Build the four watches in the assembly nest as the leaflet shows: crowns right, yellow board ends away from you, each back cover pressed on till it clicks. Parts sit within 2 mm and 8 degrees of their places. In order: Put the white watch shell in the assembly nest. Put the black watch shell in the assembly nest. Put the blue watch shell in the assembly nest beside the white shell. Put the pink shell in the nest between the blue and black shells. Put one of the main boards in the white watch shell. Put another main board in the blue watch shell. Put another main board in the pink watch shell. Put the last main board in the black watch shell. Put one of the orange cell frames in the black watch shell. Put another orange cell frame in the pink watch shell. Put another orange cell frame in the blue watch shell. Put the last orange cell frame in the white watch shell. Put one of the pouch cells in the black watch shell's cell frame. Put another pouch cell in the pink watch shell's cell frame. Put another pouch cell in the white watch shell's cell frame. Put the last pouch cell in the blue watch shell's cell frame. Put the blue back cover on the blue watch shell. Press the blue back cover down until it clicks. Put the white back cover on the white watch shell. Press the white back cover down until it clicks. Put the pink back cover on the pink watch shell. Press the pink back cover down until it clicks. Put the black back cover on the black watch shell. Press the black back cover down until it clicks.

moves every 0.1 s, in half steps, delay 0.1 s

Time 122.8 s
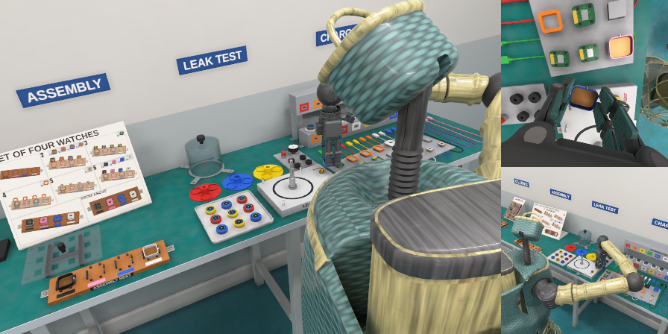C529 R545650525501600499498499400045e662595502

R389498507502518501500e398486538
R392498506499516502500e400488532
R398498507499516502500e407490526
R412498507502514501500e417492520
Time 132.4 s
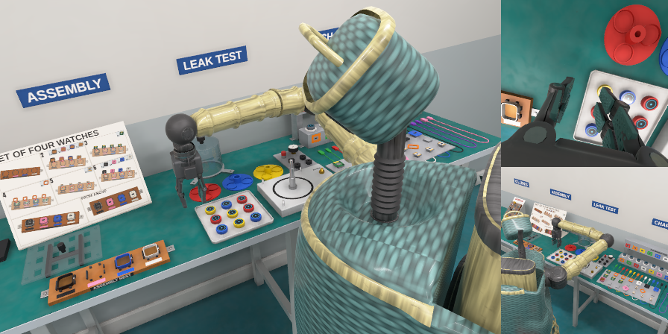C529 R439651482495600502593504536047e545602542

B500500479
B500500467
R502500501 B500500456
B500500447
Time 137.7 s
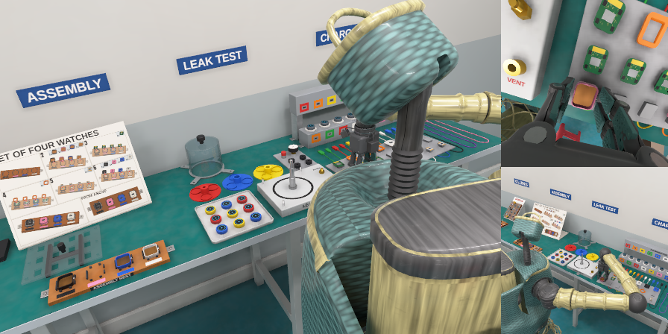C529 R579662513501600501589499546046e694611484

hold
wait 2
R501500498
hold
R500500500
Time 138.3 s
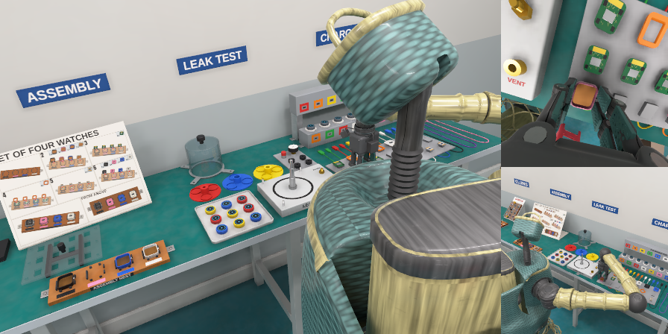C529 R579662513501600501589499546039e694611483

hold
R497498501
R496488505
R488476512500504500500
R472476529500508500500
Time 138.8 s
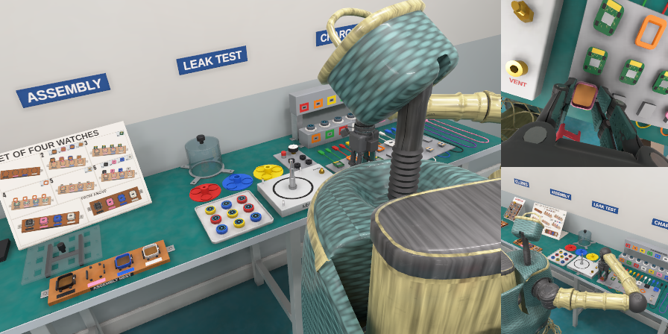C529 R578659514501600501589499545039e693610484

R455480546500510500500
R441474559500514500500e438486547
R428464562500518500500e427482551
R422470557502520501500e419478549
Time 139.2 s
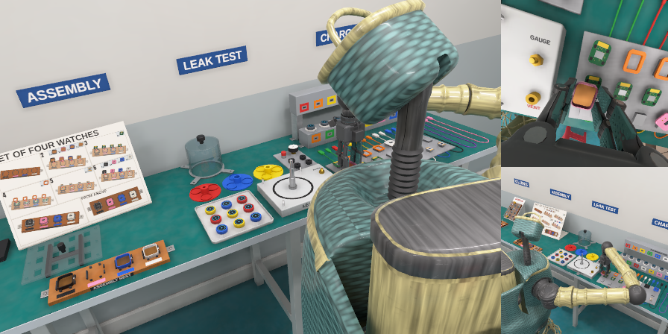C529 R566654526501600499593499536039e680606494

R419478549503518499500e421480546
R418488540502518501500e419486543
R415498534502518501500e418492540
R412502524502518501500
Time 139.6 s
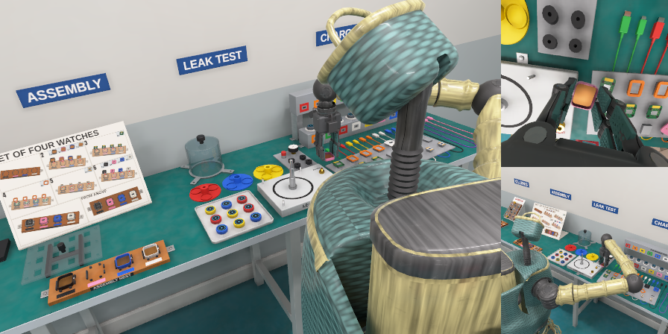C529 R546651537501600500598499521039e662603504

R410500515502518501500
R408496505502520501500
R405496497502520501500
R404498490502518501500e415494523
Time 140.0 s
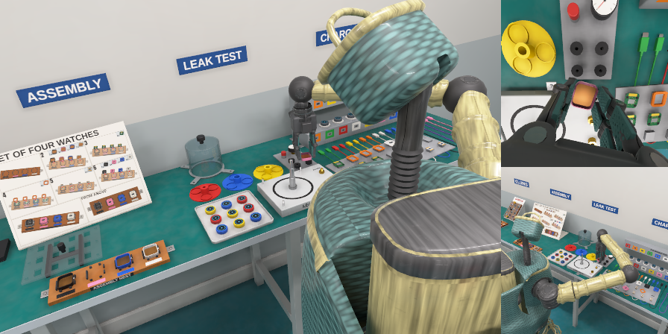C529 R528650538502600500600498508039e644600510

R403498481502518501500
R408500474499518502500
R418500472499516502500
R442500478502510501500
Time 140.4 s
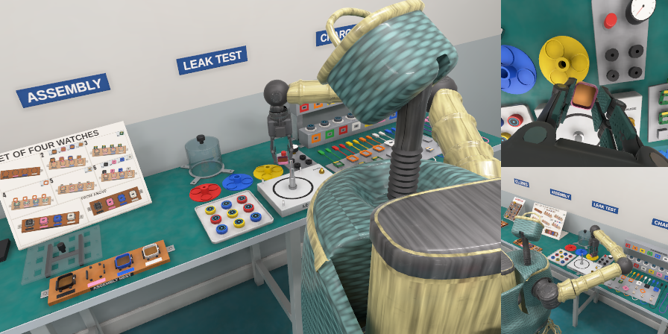C529 R509650533502600500600498495039e626598514

R465500484502506501500
R484498491
hold
hold
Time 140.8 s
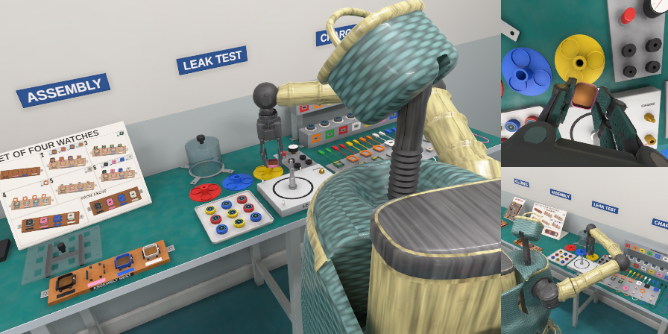C529 R504650531501600500600499492039e622597514

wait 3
R504500502
hold
R502500501
hold
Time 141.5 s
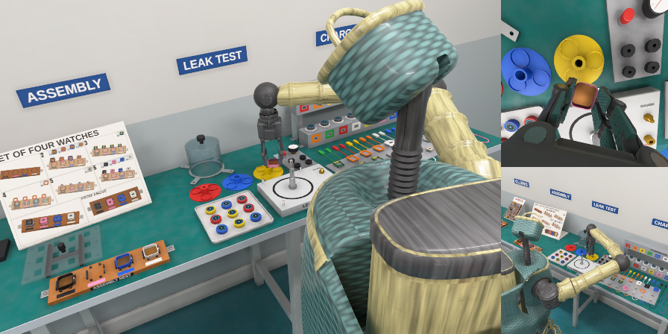C529 R505650531501600500600499492039e622597514

hold
B500500502
B500500510
B500500521
R496500498 B500500533
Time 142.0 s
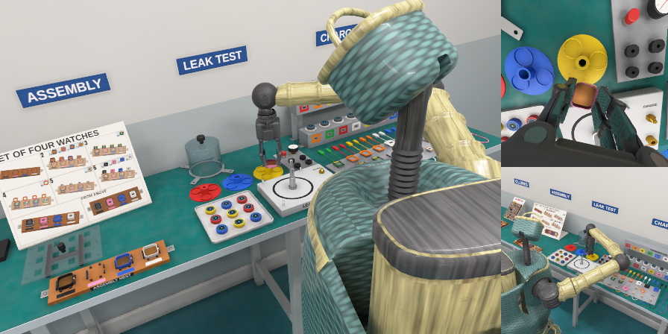C529 R500650530501600500600499495039e618597516

R495500498 B500500544
B500500553
B500500561
R498498499 B500500568
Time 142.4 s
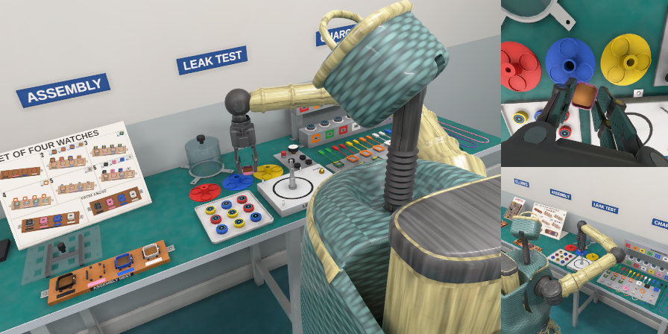C529 R474650519501600500599499511039e593597524

B500500573
R498500499 B500500576
B500500578
B500500578
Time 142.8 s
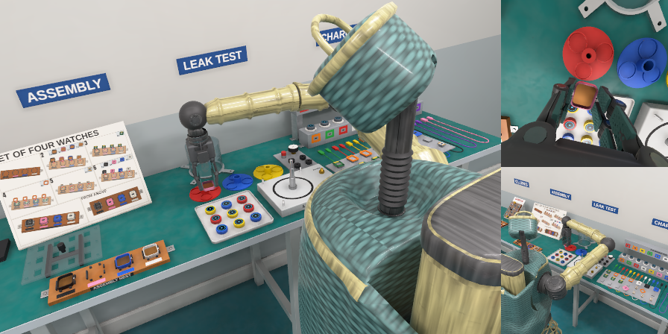C529 R440650497501600501594499533039e555597528

B500500576
B500500572
B500500567
B500500561
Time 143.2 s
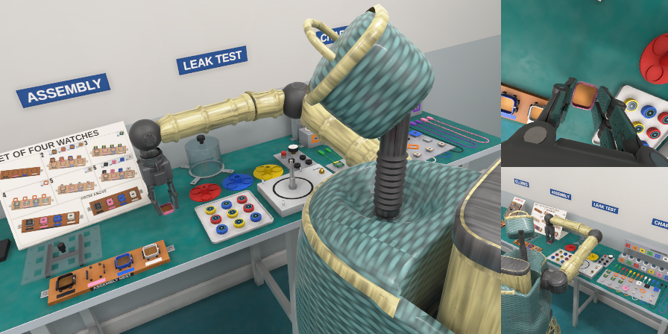C529 R414650468501600501585499553039e518597524

B500500553
B500500543
R502498501 B500500533
B500500521
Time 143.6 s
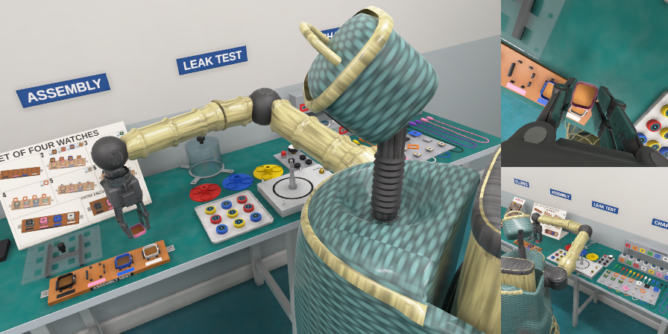C529 R401650448501600501577499564039e497597517

R501500503 B500500510
R503500503
hold
hold
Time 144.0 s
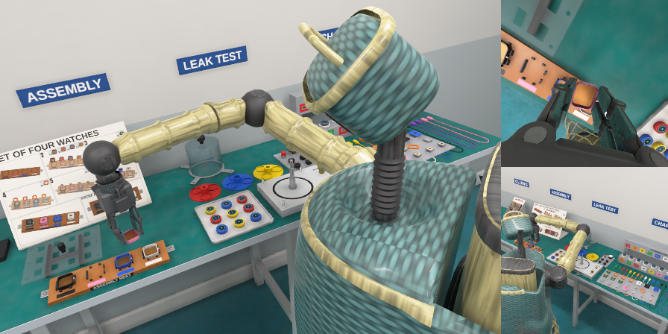C529 R399650446501600501576499565039e495597517

hold
R484502486500506500500
R467508470500514500500
R443518451500522500500
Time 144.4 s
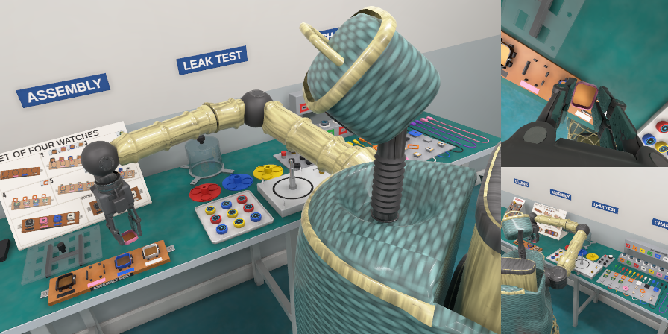C529 R396651443501600501579499561039e491597514

R427526437500528500500
R427530437499528502500
R436532443499526502500
R456524461499518502500
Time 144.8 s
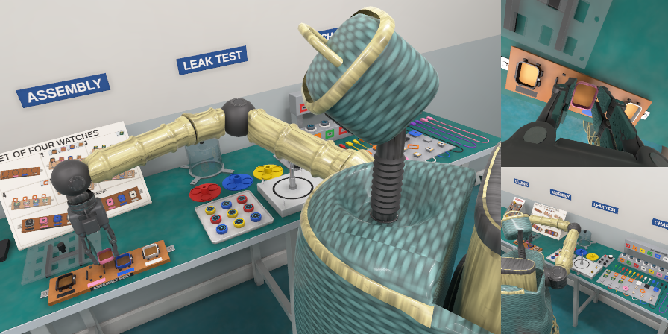C529 R380658429502600500590498543039e477599500

R476518476499510502500
R490508489
R495502496
hold
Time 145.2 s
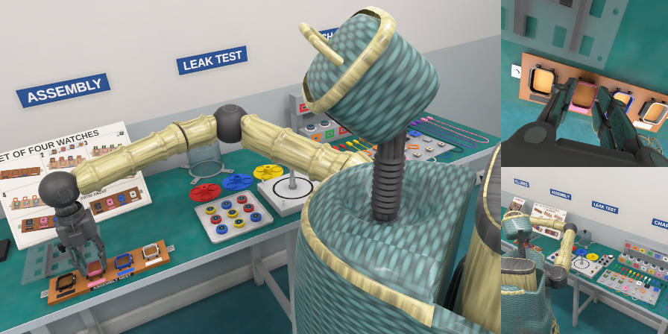C529 R378660427501600500592499540039e474600497

hold
R500504500
R498508499
R500510500
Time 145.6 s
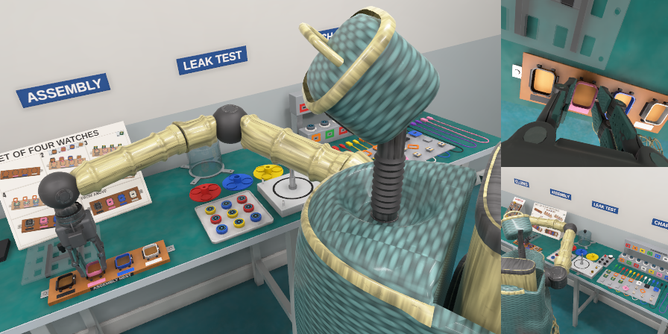C529 R377660427501600500592499540039e474600497

R500510500
R500508500
R500504500
hold
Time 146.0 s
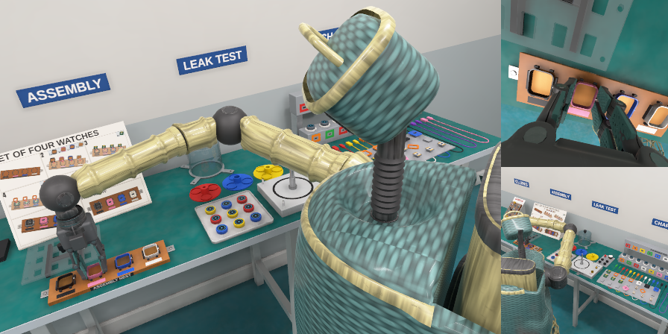C529 R377662427501600500592499540039e474601497

hold
R500500500
hold
R499500497
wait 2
R499500497
hold
R499500497500500500510
